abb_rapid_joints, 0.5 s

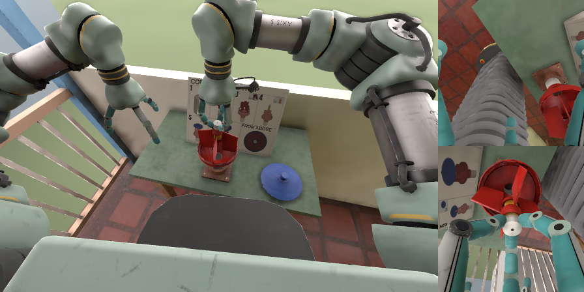R joints 104 8 -86 95 -112 115 70, 433 39 1077, -3 1 -100, -94 34 3, 18, tips 0 -15 145, 15 10 146, -15 9 146. L joints 94 55 -76 115 -128 135 2, 419 279 1059, -5 0 -100, 98 -17 -5, 142, tips 0 90 142, 78 -45 142, -78 -45 142. Torso joints 371. Base. Camera 100 8 1398, 61 5 -79, 8 -100 0
T_ROB_R: MoveAbsJ [104.2,8.4,-86.2,95.1,-112.3,115.1,69.7], vmax, fine, tool0;
T_ROB_R: g_MoveTo 18.1;
T_ROB_R: Set_thumb [0.0,-15.3,144.7];
T_ROB_R: Set_index [15.3,10.2,145.8];
T_ROB_R: Set_middle [-14.7,9.2,145.8];
T_ROB_L: MoveAbsJ [94.4,54.8,-75.8,115.0,-128.3,135.3,2.2], vmax, fine, tool0;
T_ROB_L: g_MoveTo 142.1;
T_ROB_L: Set_thumb [0.0,90.2,142.1];
T_ROB_L: Set_index [78.2,-45.1,141.9];
T_ROB_L: Set_middle [-78.1,-45.2,141.9];
Set_torso [370.8];
Set_base [0.0,0.0,0.0];

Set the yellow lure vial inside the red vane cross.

T_ROB_R: MoveAbsJ [105.5,8.6,-85.9,94.7,-111.4,116.1,68.7], vmax, fine, tool0;
T_ROB_R: g_MoveTo 40.9;
T_ROB_R: Set_thumb [0.0,-31.2,146.1];
T_ROB_R: Set_index [27.4,16.2,146.5];
T_ROB_R: Set_middle [-27.9,16.3,146.4];
T_ROB_L: MoveAbsJ [94.4,54.8,-75.7,115.2,-128.3,135.3,2.3], vmax, fine, tool0;
T_ROB_L: Set_index [78.9,-45.4,141.8];
T_ROB_L: Set_middle [-78.3,-45.5,141.6];
Set_base [-0.1,0.0,0.0];
